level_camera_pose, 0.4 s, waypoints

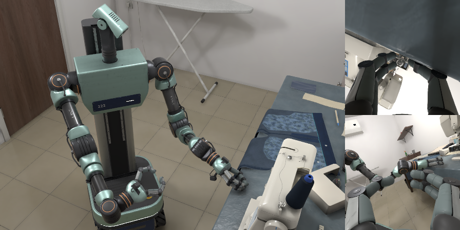R -56 1030 1017, 75 -17 63, 65 31 -69, 30, tips 0 -24 130, 12 23 130, -12 23 130. L 288 1113 1043, 72 26 -65, 55 36 75, 24, tips 0 21 145, 12 -22 147, -12 -20 146. Camera 1131, 0 59 81, 100 0 0
R486757504575483563565531431030t500500500i500500500m500500500 L572778511572526435555536575024t500500500i500500500m500500500

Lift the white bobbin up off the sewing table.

L570775513571528436554536576032t500508501i500501500m500499500
